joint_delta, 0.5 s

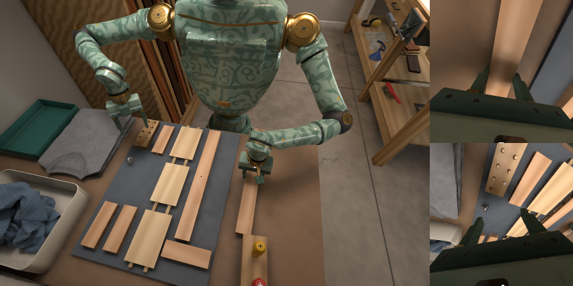R joints 60 78 -59 134 103 -91 46, 386 -297 947, 21 15 -97, -57 82 0, 80. L joints 52 37 -63 109 96 -119 -79, 428 169 824, 1 0 -100, -1 -100 0, 50. Torso joints 314. Base. Camera 838 145 1569, -57 -16 -80, -23 97 -3

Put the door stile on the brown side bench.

L491498501495483510491490
